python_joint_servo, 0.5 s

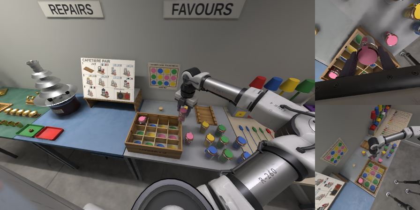R joints 54 108 -88 109 -73 87 80, 706 17 971, 0 -1 -100, -43 -90 1, 49. Torso joints 615. Base. Camera 250 26 1413, 70 23 -67, 31 -95 0
arm.servo_j([0.941, 1.883, -1.532, 1.899, -1.268, 1.511, 1.404])
arm.gripper.move(0.049)
torso.move(0.615)
base.move(0.000, 0.000, 0.000)

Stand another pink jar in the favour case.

arm.servo_j([0.837, 1.875, -1.470, 2.105, -1.256, 1.506, 1.880])
arm.gripper.move(0.039)
torso.move(0.614)
